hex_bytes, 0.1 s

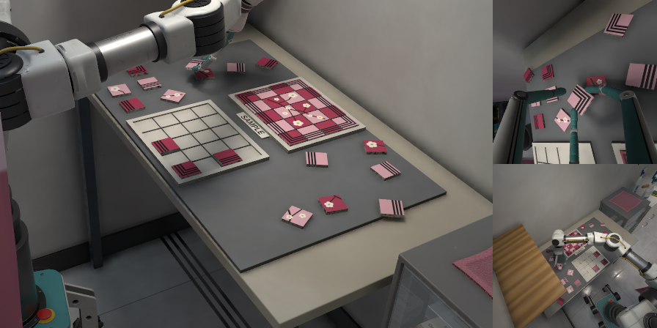R -82 847 1641, -51 84 19, 79 54 -27, 48, tips 0 -27 198, 29 15 199, -29 15 199. Base. Camera 922, 3 58 81, 100 -6 0

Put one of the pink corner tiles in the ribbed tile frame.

6AB84D7DE7CA70F64ECF1800800800800800800800800800800800800
